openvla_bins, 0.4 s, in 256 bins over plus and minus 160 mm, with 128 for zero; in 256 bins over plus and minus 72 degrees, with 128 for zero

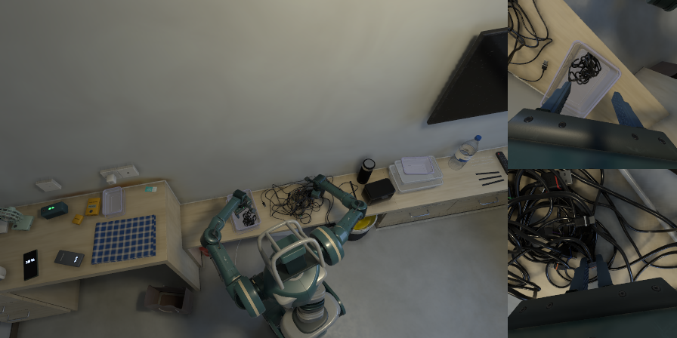R 402 173 2160, 8 50 86, 45 -79 42, 15. L -59 250 1964, 8 51 86, -78 57 -27, 75. Base. Camera 1998, -7 -50 -86

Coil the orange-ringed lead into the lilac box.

127 123 119 128 128 128 1 128 128 128 128 128 128 175 128 128 128
